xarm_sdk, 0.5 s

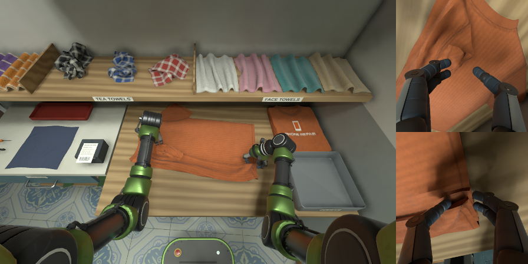R 523 -291 32, 0 0 -100, -30 -95 0, 40, tips 0 -29 145, 12 27 146, -12 28 146. L 637 214 104, 0 0 -100, 92 39 0, 40, tips 0 29 145, 12 -28 146, -12 -28 146. Base. Head 0 54. Camera 107 -1 901, 58 0 -82, 0 -100 0
right.set_servo_cartesian([523.4, -290.6, 31.9, 179.9, 0.0, -17.5])
right.set_gripper_position(267)
right.move_thumb(0.0, -29.2, 145.2)
right.move_index(11.5, 27.1, 146.4)
right.move_middle(-11.5, 28.1, 146.3)
left.set_servo_cartesian([637.2, 214.4, 103.8, -179.9, 0.2, 113.1])
left.set_gripper_position(269)
left.move_thumb(0.0, 29.0, 145.2)
left.move_index(11.5, -28.1, 146.4)
left.move_middle(-11.5, -28.1, 146.2)
base.move(0.0, 0.0, 0.0)
head.move(0.0, 54.5)

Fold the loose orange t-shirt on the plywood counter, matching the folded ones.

right.set_servo_cartesian([524.2, -290.2, 37.4, 179.9, 0.0, -17.5])
right.set_gripper_position(266)
right.move_thumb(0.0, -29.0, 145.2)
right.move_index(11.5, 27.5, 146.5)
right.move_middle(-11.5, 27.6, 146.2)
left.set_servo_cartesian([637.1, 214.6, 103.8, -179.9, 0.2, 113.1])
left.set_gripper_position(267)
left.move_thumb(0.0, 29.1, 145.3)
left.move_index(11.5, -28.3, 146.3)
left.move_middle(-11.5, -28.1, 146.1)
base.move(0.0, 0.1, 0.0)
